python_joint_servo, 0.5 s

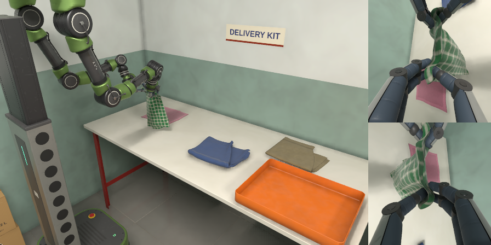R joints -2 12 96 22 -106 -10, 621 -98 1102, 60 47 -65, 73 0 68, 0, tips 0 -11 145, 12 5 145, -12 4 146. L joints -11 14 91 26 -101 -6, 621 7 1103, 57 -57 -60, -73 0 -69, 0, tips 0 6 146, 12 -5 147, -12 -5 148. Torso joints 842. Base. Camera -529 -1392 1704, 67 61 -43, 67 -75 -2
right.servo_j([-0.039, 0.214, 1.672, 0.384, -1.857, -0.180])
right.gripper.move(0.000)
right.move_thumb(0.000, -0.011, 0.145)
right.move_index(0.012, 0.005, 0.145)
right.move_middle(-0.012, 0.004, 0.146)
left.servo_j([-0.187, 0.251, 1.595, 0.458, -1.767, -0.111])
left.gripper.move(0.000)
left.move_thumb(0.000, 0.006, 0.146)
left.move_index(0.012, -0.005, 0.147)
left.move_middle(-0.012, -0.005, 0.148)
torso.move(0.842)
base.move(0.000, 0.000, 0.000)

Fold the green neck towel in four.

right.servo_j([-0.045, -0.067, 1.983, 0.374, -1.811, -0.201])
right.move_thumb(0.000, 0.015, 0.130)
right.move_index(0.012, -0.011, 0.136)
right.move_middle(-0.012, -0.016, 0.136)
left.servo_j([-0.280, -0.030, 1.933, 0.372, -1.709, -0.002])
left.move_thumb(0.000, -0.022, 0.128)
left.move_index(0.012, 0.019, 0.135)
left.move_middle(-0.012, 0.019, 0.134)
